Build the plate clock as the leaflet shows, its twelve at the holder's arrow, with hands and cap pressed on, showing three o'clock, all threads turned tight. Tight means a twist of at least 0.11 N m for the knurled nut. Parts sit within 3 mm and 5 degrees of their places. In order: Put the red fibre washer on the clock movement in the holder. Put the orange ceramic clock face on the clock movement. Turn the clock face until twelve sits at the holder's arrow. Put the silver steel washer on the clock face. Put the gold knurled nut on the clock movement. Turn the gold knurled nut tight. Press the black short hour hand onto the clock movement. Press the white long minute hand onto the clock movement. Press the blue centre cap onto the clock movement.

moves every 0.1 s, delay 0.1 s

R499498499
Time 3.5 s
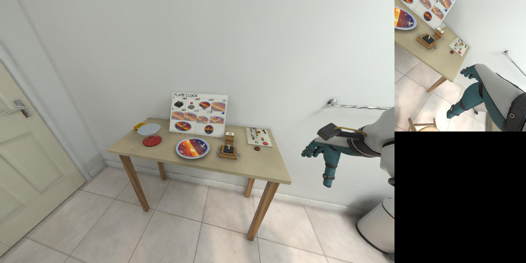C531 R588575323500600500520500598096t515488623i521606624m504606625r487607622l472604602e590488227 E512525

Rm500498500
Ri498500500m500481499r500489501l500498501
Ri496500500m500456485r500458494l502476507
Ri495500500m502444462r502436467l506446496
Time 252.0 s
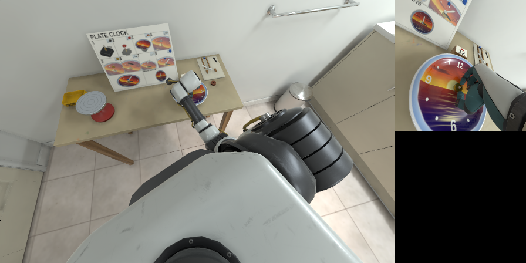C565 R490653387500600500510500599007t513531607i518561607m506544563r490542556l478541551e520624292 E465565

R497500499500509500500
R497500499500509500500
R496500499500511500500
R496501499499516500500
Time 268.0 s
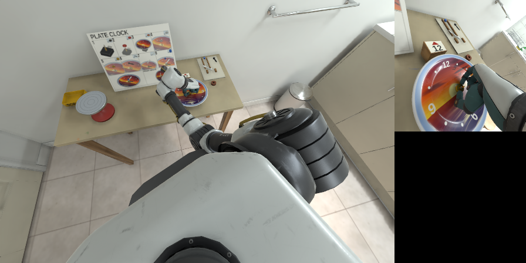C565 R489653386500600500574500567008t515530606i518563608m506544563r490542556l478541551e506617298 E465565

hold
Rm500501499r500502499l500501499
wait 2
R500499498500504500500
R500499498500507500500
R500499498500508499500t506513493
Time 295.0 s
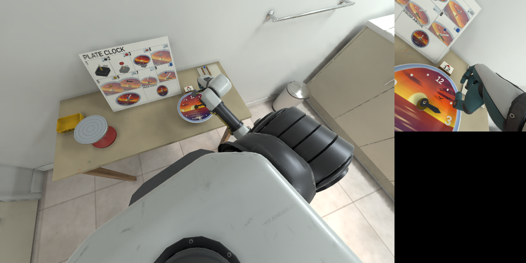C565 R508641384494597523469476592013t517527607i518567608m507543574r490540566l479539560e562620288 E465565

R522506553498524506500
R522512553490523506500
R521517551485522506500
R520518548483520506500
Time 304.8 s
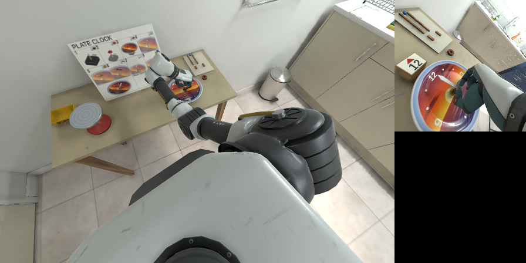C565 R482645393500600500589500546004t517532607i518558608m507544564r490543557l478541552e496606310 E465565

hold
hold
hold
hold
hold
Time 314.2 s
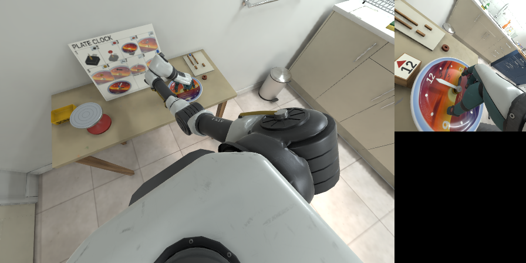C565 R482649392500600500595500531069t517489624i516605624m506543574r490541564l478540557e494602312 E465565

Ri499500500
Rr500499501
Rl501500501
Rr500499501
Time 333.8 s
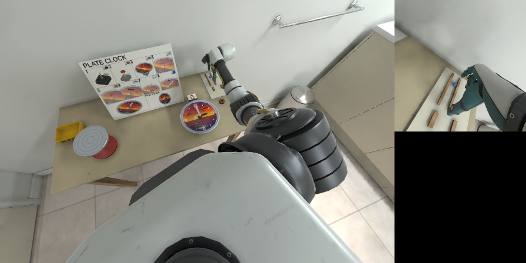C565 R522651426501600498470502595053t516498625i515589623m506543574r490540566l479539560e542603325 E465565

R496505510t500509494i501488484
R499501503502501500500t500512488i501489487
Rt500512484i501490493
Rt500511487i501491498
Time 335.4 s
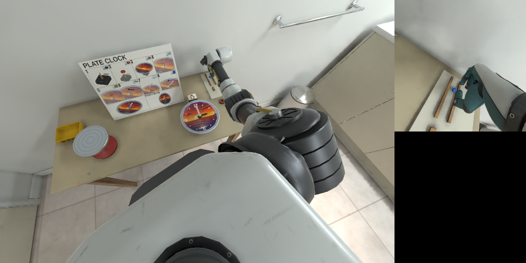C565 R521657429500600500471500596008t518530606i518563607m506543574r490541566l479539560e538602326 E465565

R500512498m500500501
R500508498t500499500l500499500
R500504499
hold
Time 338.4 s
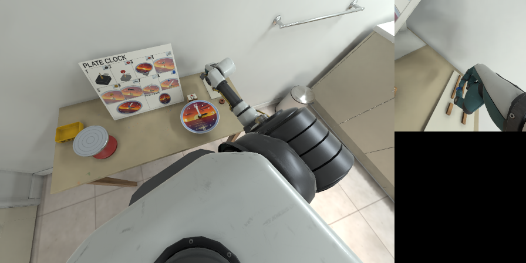C565 R515645403498598521459480589001t518533607i519556608m506544565r490541558l479541552e565614299 E465565

R487485441506491501500
R487492442500491499500
R486498443494491498500
R486503444490492497500
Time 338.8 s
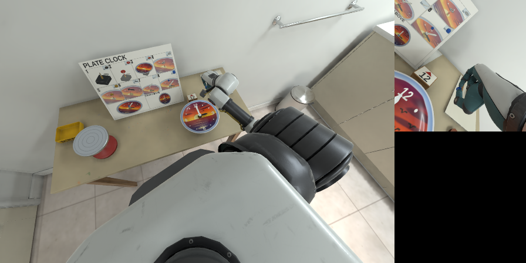C565 R510640381495596527450474583001t518533607i519556608m506544565r490542557l478541552e574615285 E465565

R486505444487491497500
R486507446486492496500
R486507447486492496500
R487506455488493497500
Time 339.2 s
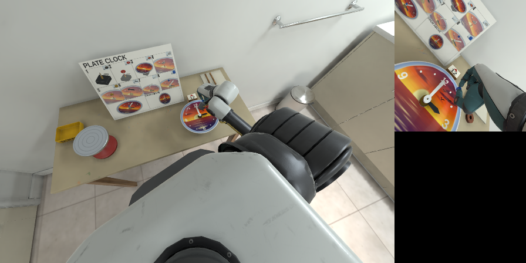C565 R506642359498599511440490580001t518533607i519556608m506544565r490542557l478541552e570619275 E465565

R490504467491494498500
R494502481
R497501492
R498500498499500499500
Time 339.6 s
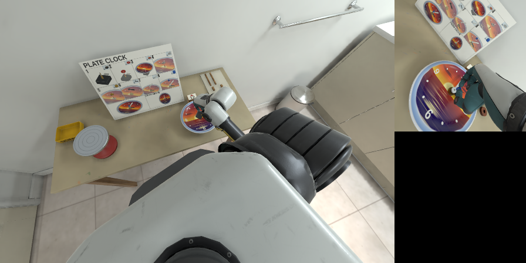C565 R503644347500600501435499576001t518533607i519556608m506544565r490542557l478541552e566621269 E465565

hold
hold
hold
hold
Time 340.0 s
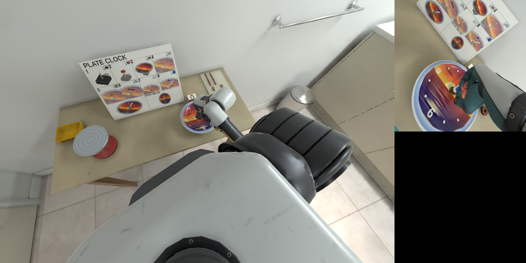C565 R503644346500600500435500576001t518533607i519556608m506544565r490542557l478541552e565622269 E465565

R499499500
hold
hold
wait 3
R497500501
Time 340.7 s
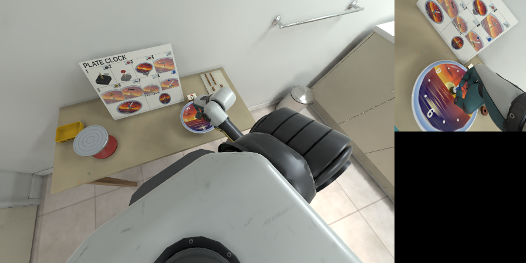C565 R503644346500600500435500576001t518533607i519556608m506544565r490542557l478541552e565622269 E465565

hold
hold
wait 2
R498500500
R497500501
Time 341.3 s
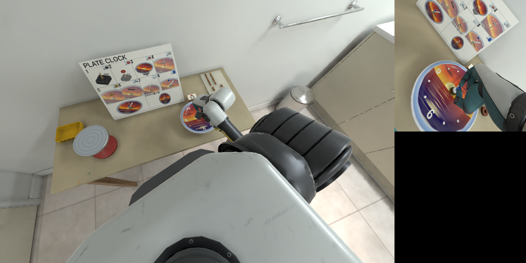C565 R503644347500600500435500576001t518533607i519556608m506544565r490542557l478541552e564622269 E465565

hold
hold
R499501500
R499502499
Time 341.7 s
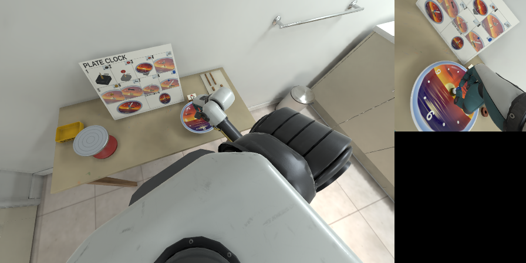C565 R502645347500600500435500576001t518533607i519556608m506544565r490542557l478541552e563623269 E465565

R499503499
R498503499
R498503500
R498503500
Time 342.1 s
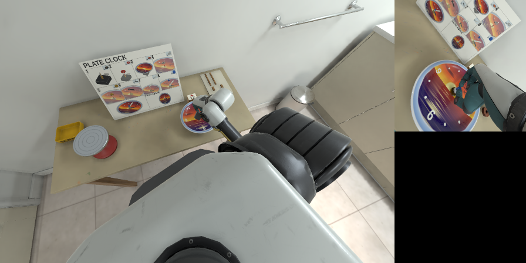C565 R502646347500600500435500576001t518533607i519556608m506544565r490542557l478541552e563623268 E465565

R499502500
R499499500
hold
hold
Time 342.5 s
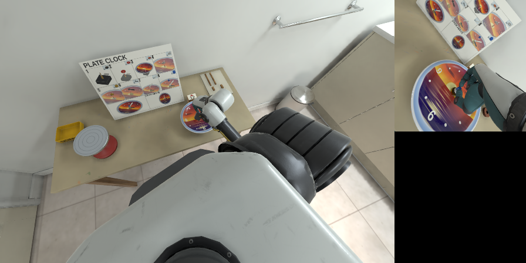C565 R502646347500600500435500576001t518533607i519556608m506544565r490542557l478541552e563623269 E465565

hold
hold
hold
hold
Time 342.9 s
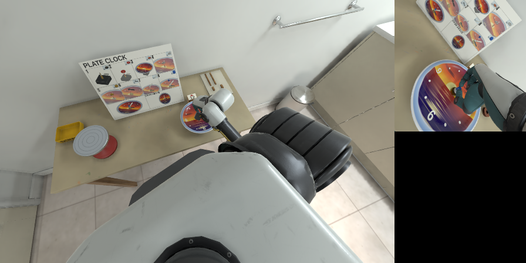C565 R502646347500600500435500576001t518533607i519556608m506544565r490542557l478541552e563623268 E465565

R498498500
R498497500
R499496500t498503498r499500500
R499497500
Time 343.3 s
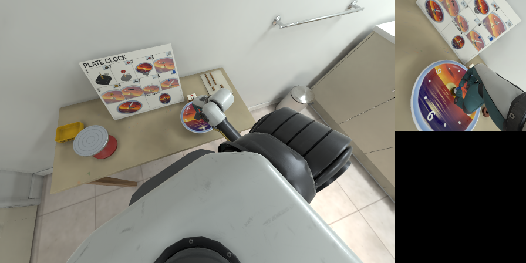C565 R502646347500600500435500576001t518533607i519556608m506544565r490542557l478541552e563623269 E465565

hold
hold
hold
hold
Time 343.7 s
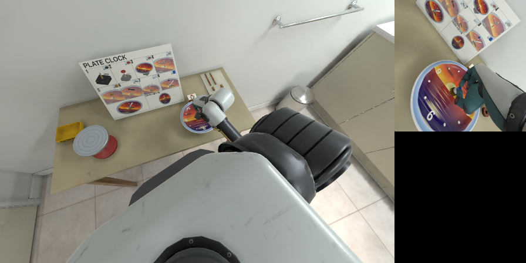C565 R502646347500600500435500576001t516534607i519556608m506544565r490542557l478541552e563623269 E465565

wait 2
R499500499
hold
R499501499
R499501499
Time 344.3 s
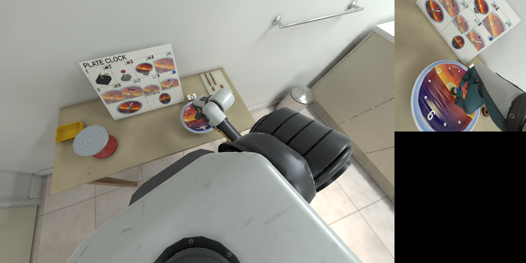C565 R502646347500600500435500576001t516534607i519556608m506544565r490542557l478541552e563623268 E465565

R499502499
R499502500
R499502500
R499501500
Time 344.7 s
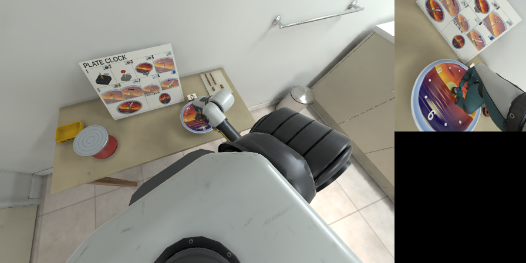C565 R502647347500600500435500576001t516534607i519556608m506544565r490542557l478541552e563623268 E465565

R499502499
hold
R499499500
Rt501502498
hold
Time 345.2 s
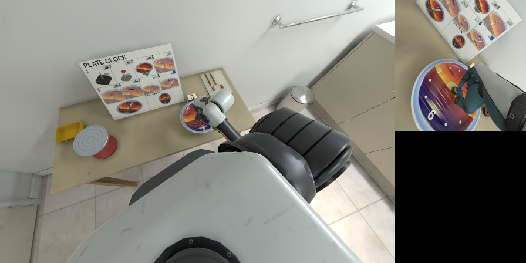C565 R502647347500600500435500576001t516534607i518556608m506544565r490542557l478541552e563623268 E465565

hold
hold
hold
hold
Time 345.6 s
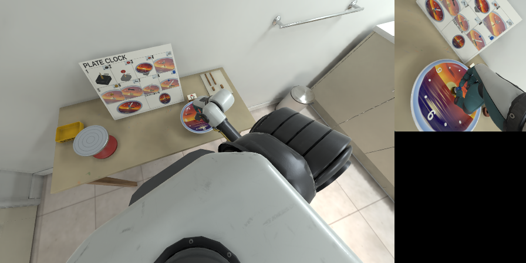C565 R502647347500600500435500576001t517534607i519556608m506544565r490542557l478541552e563623268 E465565

R499501499t500506496i502491495l500500501
R499502499t501510494i503487493
R499504498t501512493i503486492m500501499l501500500
R499505498r500501499l500500499
R499506498m500501499
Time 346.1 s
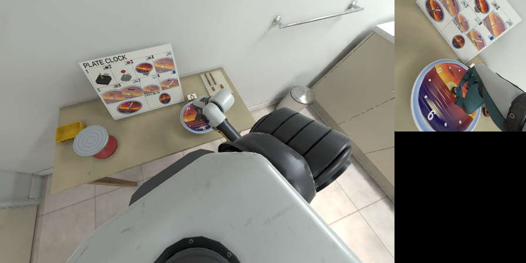C565 R502647347500600501435499576001t517534607i518556608m506545564r490542557l478541552e563623268 E465565

R499508498m500500499
R499509498
R500511498
R500512497
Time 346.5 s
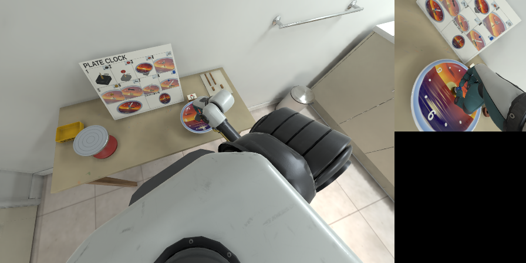C565 R502647347500600501435499576002t517534606i518556608m507545563r490543557l478541551e563623268 E465565

R500513497
hold
hold
R499509498t502511495i503487494r500500499
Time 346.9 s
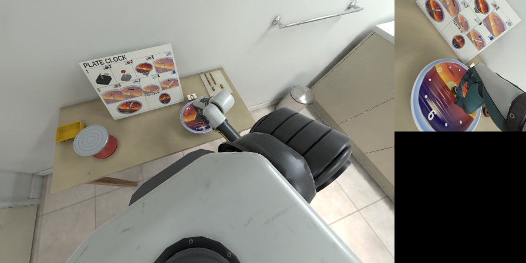C564 R502648347499600502435498576002t517534606i518557608m507545563r490543557l478541551e563623268 E465565

R499506498t501509496i502488495
R499502499t501507497i502490496
R499500499t501506497i502491496
R498498499
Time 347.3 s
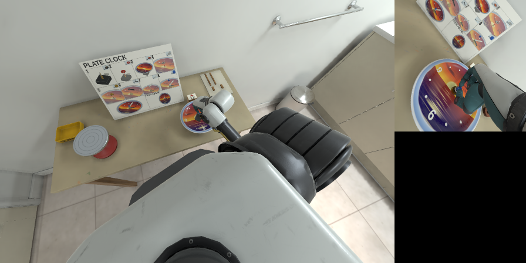C565 R502647347500600500435500576002t517534606i519556608m507545563r490543556l478541551e563623268 E465565

R498497499t501505497i501492496
R498497499i501493496
hold
hold
